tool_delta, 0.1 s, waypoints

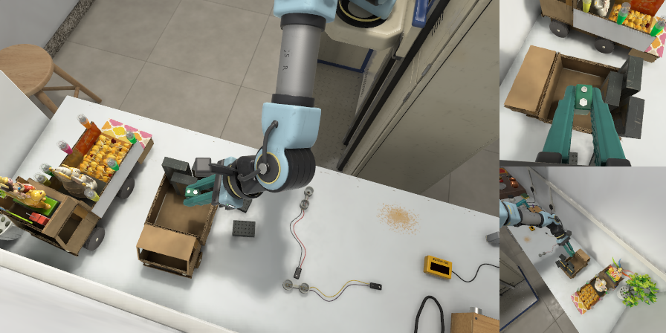R -110 623 222, -67 74 7, 10 -1 100, 16. Camera 816, 1 91 42, 100 -1 0

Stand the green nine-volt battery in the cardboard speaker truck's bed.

R473491570500500500494
